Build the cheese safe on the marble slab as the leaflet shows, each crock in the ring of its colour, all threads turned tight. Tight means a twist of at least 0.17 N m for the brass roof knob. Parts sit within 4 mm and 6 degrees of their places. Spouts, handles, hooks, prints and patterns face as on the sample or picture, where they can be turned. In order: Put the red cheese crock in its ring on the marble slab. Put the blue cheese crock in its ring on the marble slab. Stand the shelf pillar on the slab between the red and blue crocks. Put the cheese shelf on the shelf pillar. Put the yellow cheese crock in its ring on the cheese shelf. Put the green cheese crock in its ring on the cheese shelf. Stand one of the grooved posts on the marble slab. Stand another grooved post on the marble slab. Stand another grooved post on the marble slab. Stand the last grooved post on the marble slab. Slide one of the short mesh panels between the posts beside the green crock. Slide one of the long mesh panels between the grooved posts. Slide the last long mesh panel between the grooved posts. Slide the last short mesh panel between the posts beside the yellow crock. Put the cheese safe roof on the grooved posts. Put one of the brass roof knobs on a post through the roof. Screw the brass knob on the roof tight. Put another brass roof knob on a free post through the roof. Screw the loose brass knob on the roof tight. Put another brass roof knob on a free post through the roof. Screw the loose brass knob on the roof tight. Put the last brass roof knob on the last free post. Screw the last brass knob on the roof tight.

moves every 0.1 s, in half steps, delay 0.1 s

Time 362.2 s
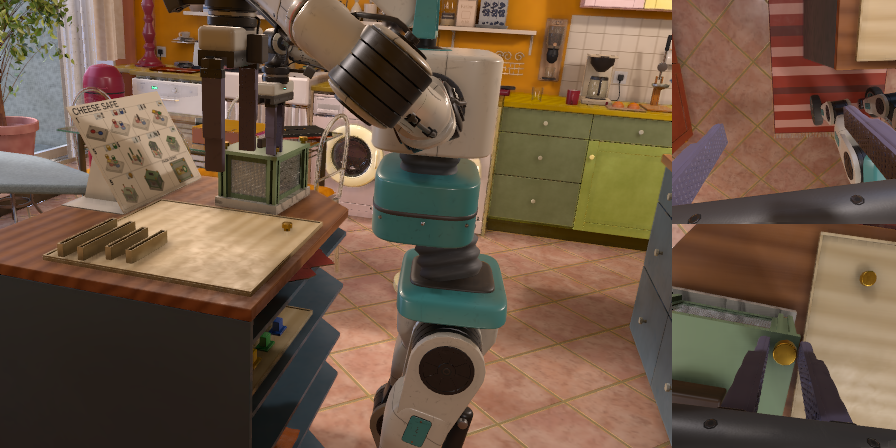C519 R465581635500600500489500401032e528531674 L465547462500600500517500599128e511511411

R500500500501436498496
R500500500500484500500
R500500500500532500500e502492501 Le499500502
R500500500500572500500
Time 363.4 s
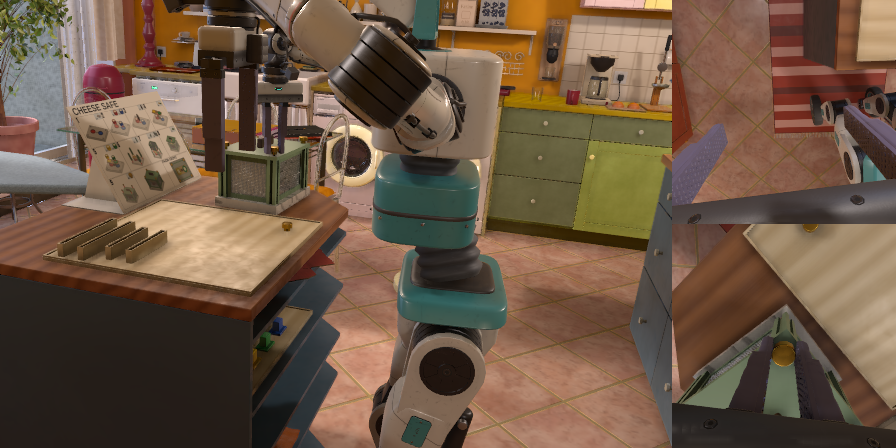C519 R465581635500600500402500479024e528529674 L465547462500600500517500599128e511512411

R500500500500606500500
R500500500500608500500
R502500501502608501500
R502500501502606501500e504492501
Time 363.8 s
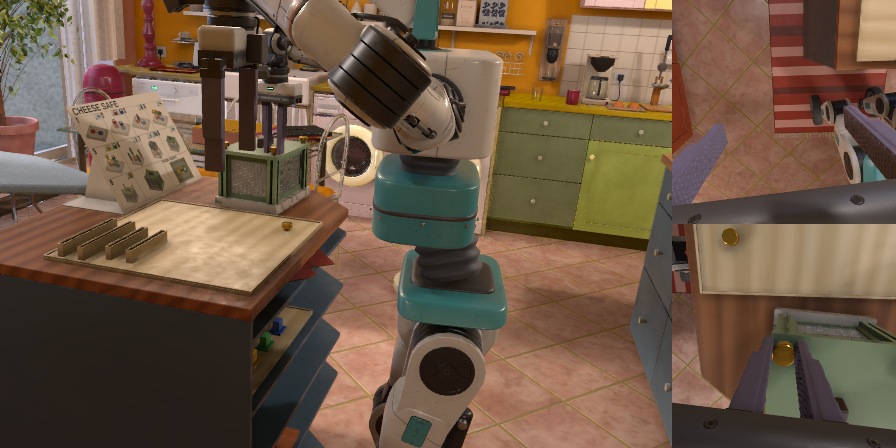C519 R465581635501600500418501558024e527530674 L465547462500600500517500599128e511512411

R502500501502606501500
R502500501502608501500
R502500501500608500500
R500500500500606500500
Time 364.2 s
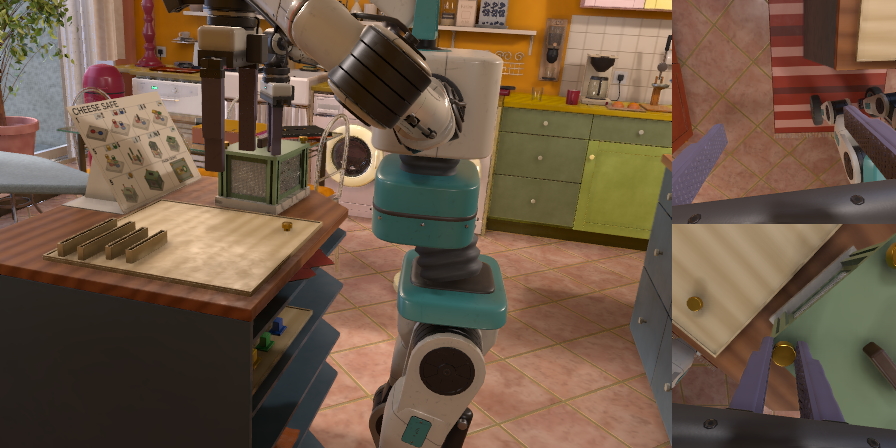C519 R465581635500600500476500597024e528529674 L465547462500600500517500599128e511512411

R500500500501606498500
R500500500501608498500
R500500500502608501500e504492501
R502500501502606501500
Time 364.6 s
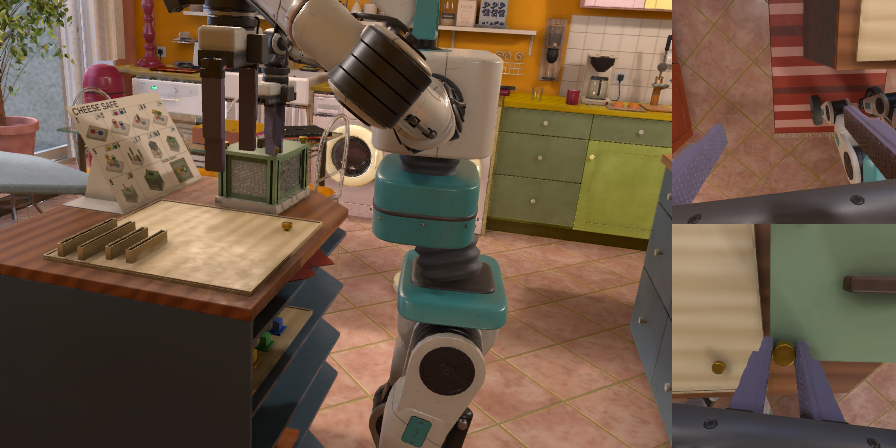C519 R465581635500600499564500577024e528528674 L465547462500600500517500599128e511512411

R502500501501606498500
R500500500500608497500
R500500500498608499500
R501500498500606500500
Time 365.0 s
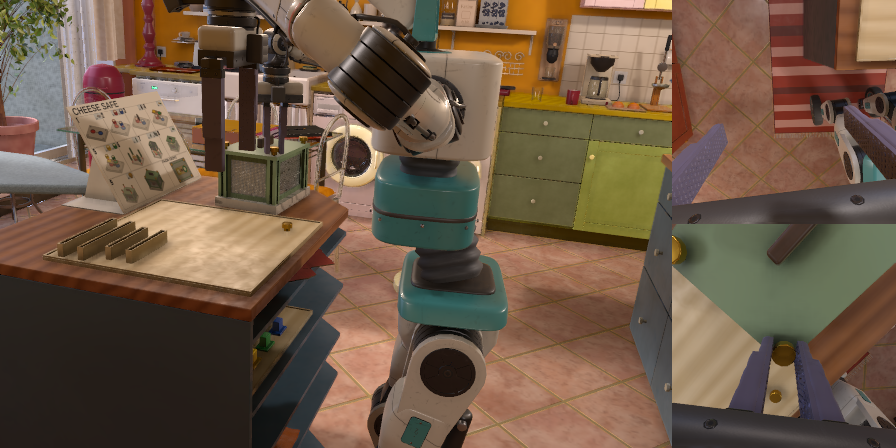C519 R465581635500600500600500506024e528528674 L465547462500600500517500599128e511512412

R501500498500602500510
R500500500500574500507
R500498500500544500500e500494500
R500498500500520500500
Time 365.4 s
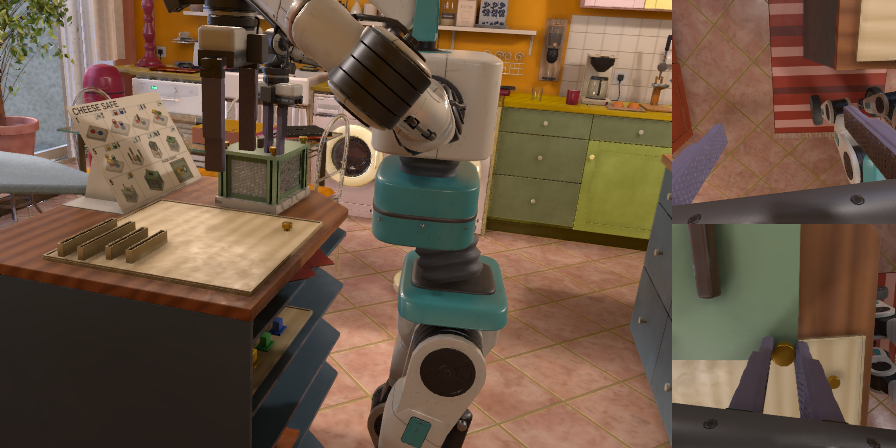C519 R465581635500600500583500445024e528528674 L465547462500600500517500599128e511512411

hold
hold
hold
hold
hold
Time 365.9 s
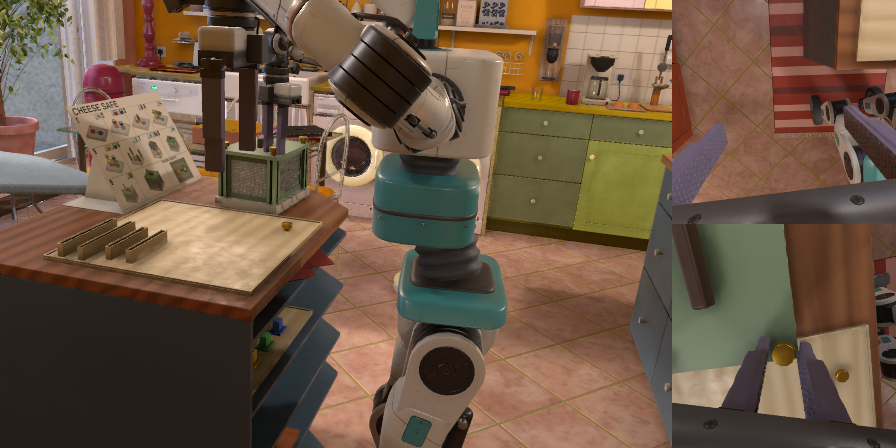C519 R465581635500600500580500440031e528528674 L465547462500600500517500599128e511511411

R500500500500488500500
R500502500500468500500
R500502500500436500500
R500500500500410500500
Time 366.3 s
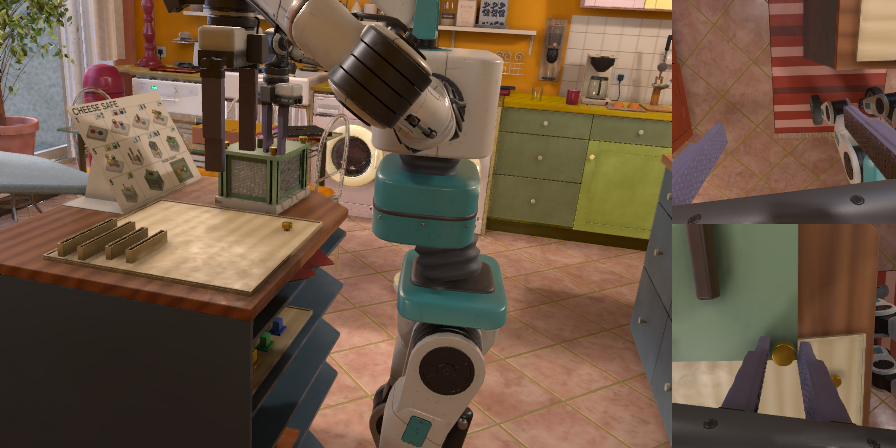C519 R465581635500600500593500464031e528528674 L465547462500600500517500599128e511511411

R500500500500398500500
R500500500500394500500e498498499
R500500500500394500500
R500500500500394500500
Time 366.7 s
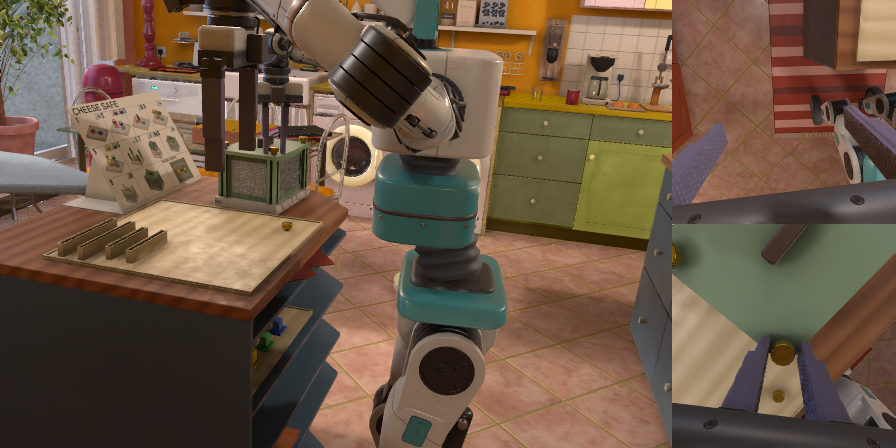C519 R465581635500600500591500541031e528528674 L465547462500600500517500599128e511511411

R500500500500394500500
R500500500500394500500
R500500500502394501500e498498499
R500500500502394501500
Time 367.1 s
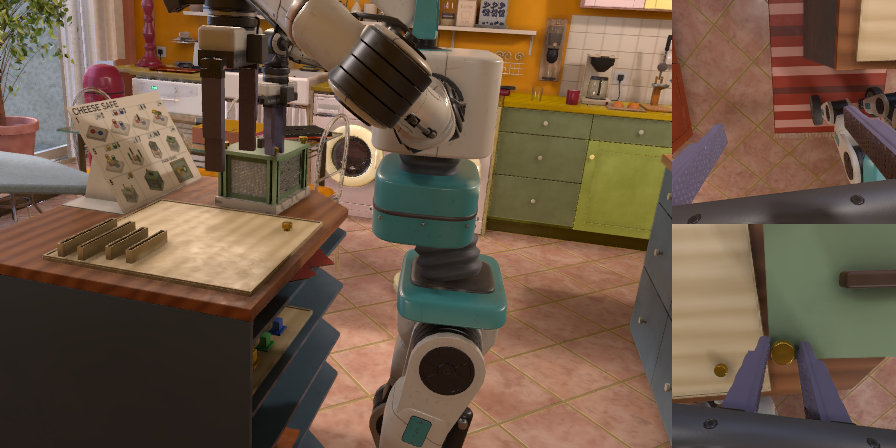C519 R465581635500600500532500595031e528529674 L465547462500600500517500599128e511511411

R500500500500394500500
R500500500500394500500
R498498499500394500500
R500500500500394500500e500496500 Le499500502
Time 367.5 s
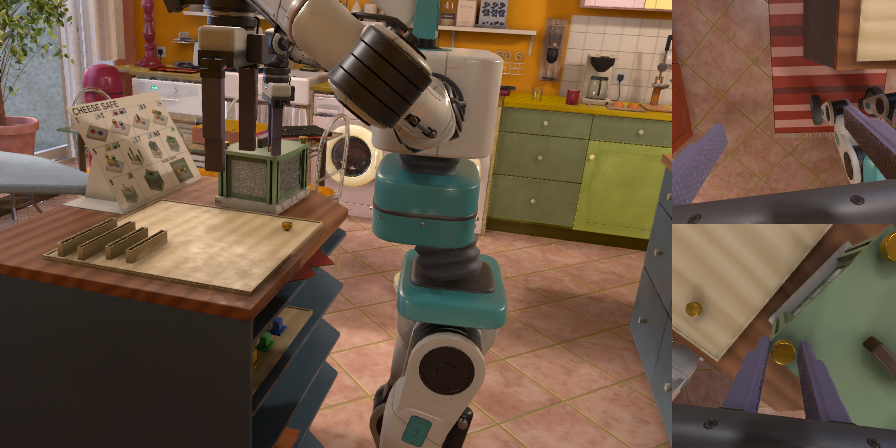C519 R465581635500600500463500593031e528529674 L465547462500600500517500599128e511511411

R500502500500394500500
R500500500500394500500
R500500500500394500500
R500500500500394500500
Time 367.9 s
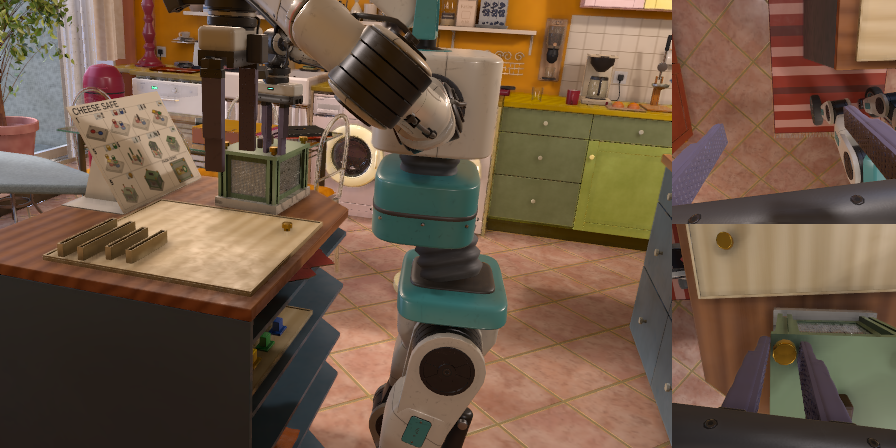C519 R465581635500600500404500527031e528530674 L465547462500600500517500599128e511512411

R500500500501394498500
R500500500501394498500e500498500
R500500500500394500500
R502500501500394500500
